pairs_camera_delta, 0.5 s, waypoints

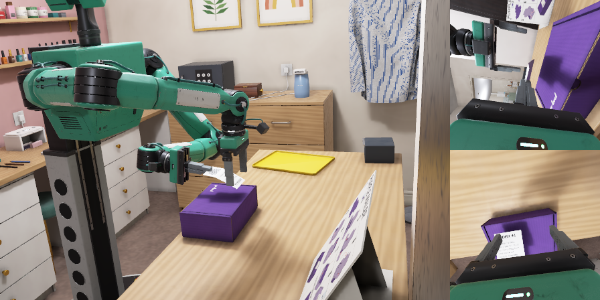R 34 70 1248, 7 96 28, -36 29 -89, 105. L -53 62 1339, 93 16 -32, -5 94 33, 0. Base. Camera 586, -8 -96 -28

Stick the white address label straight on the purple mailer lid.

R: rotation rx=+0.1 ry=+0.1 rz=-0.4 | L: position x=-19 y=+28 z=-46 rotation rx=+0.1 ry=+0.3 rz=-0.2 | base forward=+0 left=+0 turn_left=+0.0
